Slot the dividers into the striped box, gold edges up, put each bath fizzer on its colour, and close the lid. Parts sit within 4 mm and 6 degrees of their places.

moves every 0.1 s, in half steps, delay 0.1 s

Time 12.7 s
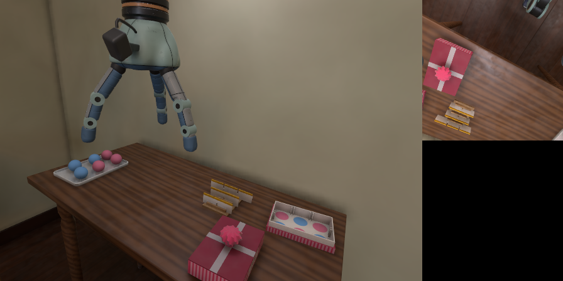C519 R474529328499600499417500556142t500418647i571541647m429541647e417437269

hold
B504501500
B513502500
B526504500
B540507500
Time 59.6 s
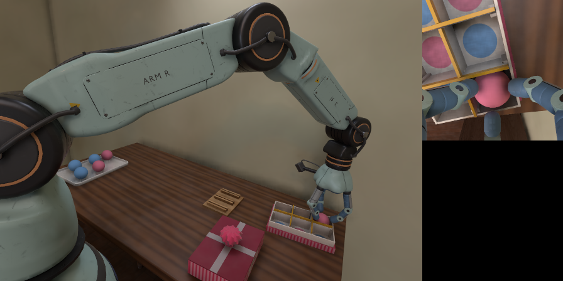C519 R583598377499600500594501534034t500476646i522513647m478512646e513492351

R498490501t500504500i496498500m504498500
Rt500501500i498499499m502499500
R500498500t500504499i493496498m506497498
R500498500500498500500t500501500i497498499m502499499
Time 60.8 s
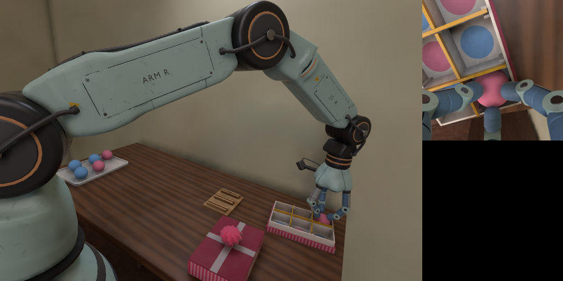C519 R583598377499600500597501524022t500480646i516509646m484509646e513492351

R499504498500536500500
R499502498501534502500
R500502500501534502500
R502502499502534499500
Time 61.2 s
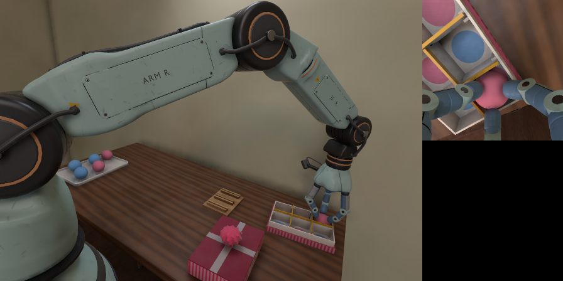C519 R583598377498600500600502498025t500480646i518510647m481511647e513492351

R502502499502534499500
R501500497500534500500m501499500
R501500497500534500500m502499500
R502500499500534500500
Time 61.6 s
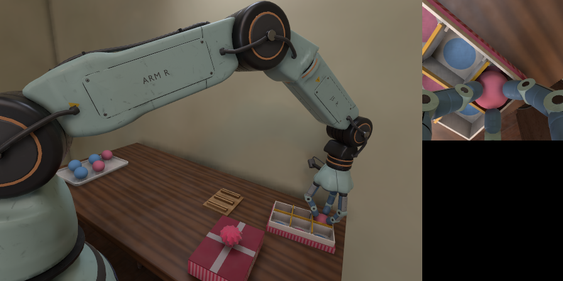C519 R584599377499600501596501472025t500480646i518510647m481511647e513492351

R500500500500524500500m502499499
R500498500500510500500m502498499
R500496500
R500496500
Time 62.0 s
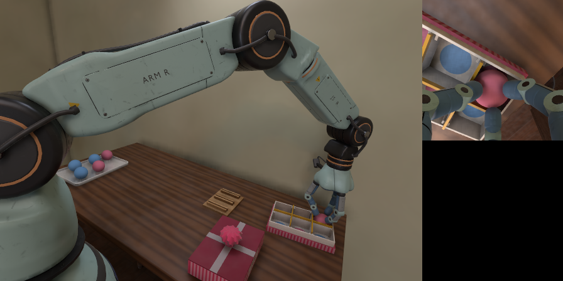C519 R584598377499600501591501458024t500480646i518510647m483510647e513492350

R500492500500500500500m500500499
R500488500m499500500
R500480500
R500472500
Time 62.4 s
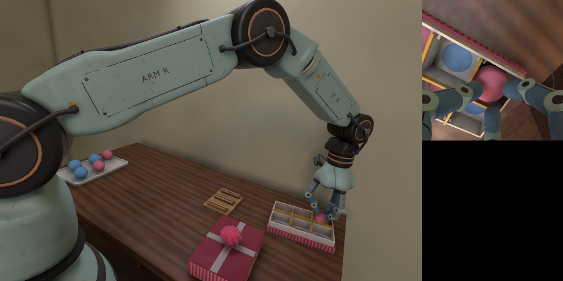C519 R584596377499600501591501458024t500480646i518510647m483509646e513491350

R500476500
hold
hold
hold
R498508501
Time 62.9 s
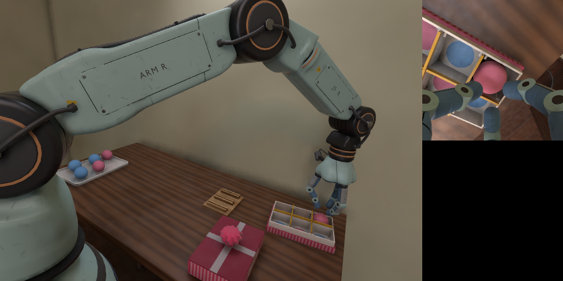C519 R584592377499600501591501458024t500480646i518510647m483509647e512489350

R496516501
R494520502
R494518502498500501500
R499514503
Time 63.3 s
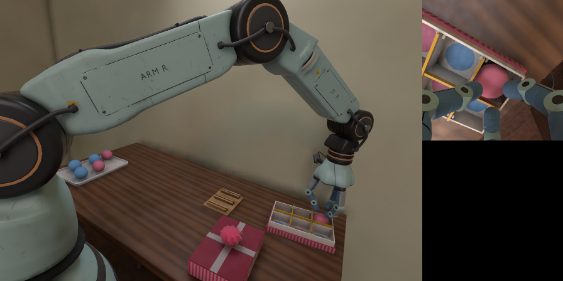C519 R583595377499600501591501458024t500480646i518510647m483509647e512490350

R501510502
R500508500
R500508500500498500500
R500506500500486500500
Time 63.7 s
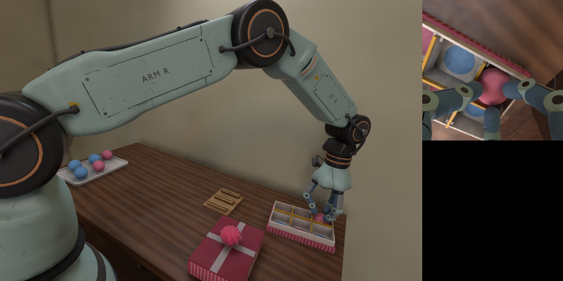C519 R583598377499600500591501458024t500480646i518510647m483509647e513491351

R500502500500472500500
R502500499500466500500
R502500499500466500500m500501500
R502500499500466500500
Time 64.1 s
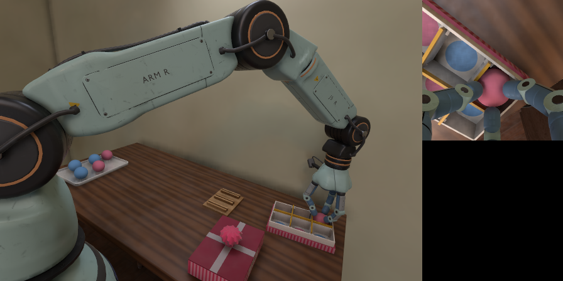C519 R583598377499600500597501475024t500480646i518510647m483509647e513492351

R502500499500464500500
R502500499500466500500
R502502499500466500500
R502502499500466500500
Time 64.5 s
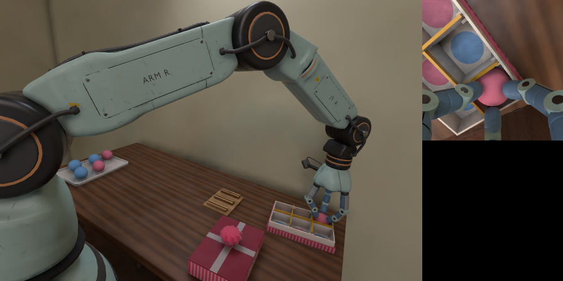C519 R583598377499600500600501501024t500480646i518510647m483510647e513492351

R502500499500466500500
R502500499500466500500
R502500499499468498500
R502500499499480498500
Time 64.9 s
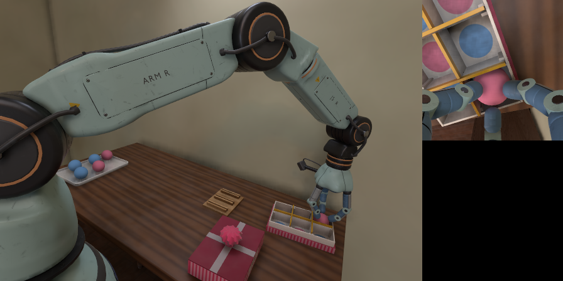C519 R584598377499600500596501527024t500480646i518510647m483510647e513492351

R500498500
R500496500
R500496500
R500492500
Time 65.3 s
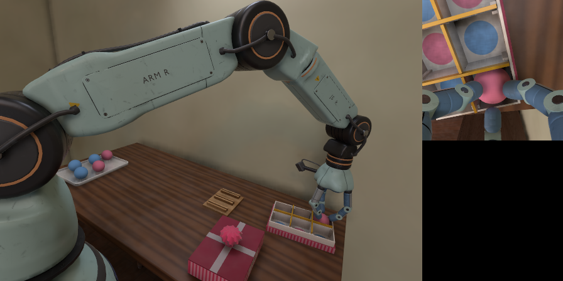C519 R584598377500600499593501536024t500480646i518510647m483510647e513492351

R500484500
R500476500
R500472500
R500482500
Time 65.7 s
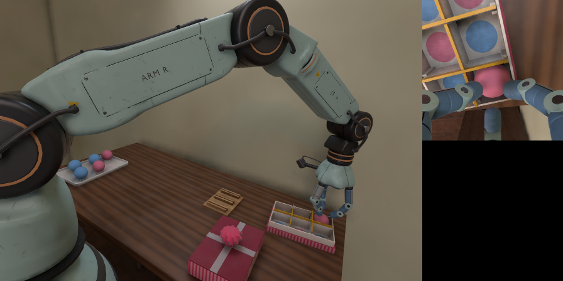C519 R584595377500600499594501535024t500480646i518510647m483510647e512490350

R500494500
hold
hold
R498510501
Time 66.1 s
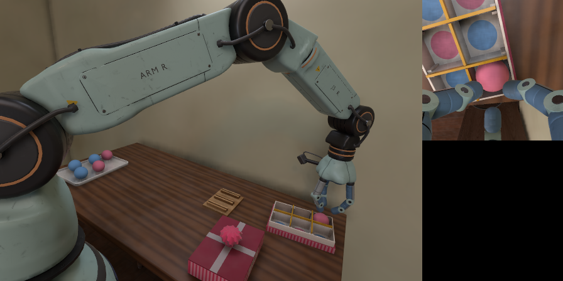C519 R584592377500600499594501535024t500480646i518510647m483510647e512489350

R497518503501500502500
R497520503
R497518503
R496514501
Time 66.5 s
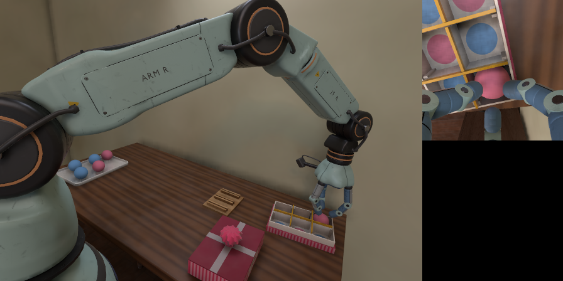C519 R583596377499600500594501535024t500480646i518510647m483510647e512490351

R498510501
R500508500
R500508500500502500500
R500506500500514500500
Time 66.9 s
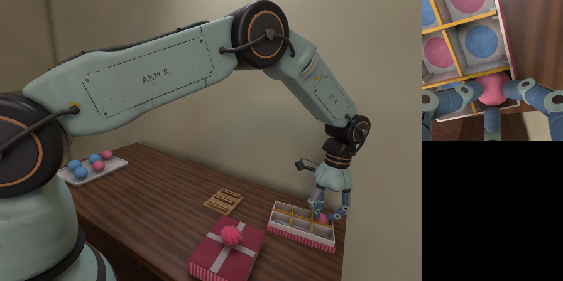C519 R583598377499600500594501535024t500480646i518510647m483510647e513491351

R502502499502528499500
R502500499502534499500
R501500497500534500500
R502500499500534500500
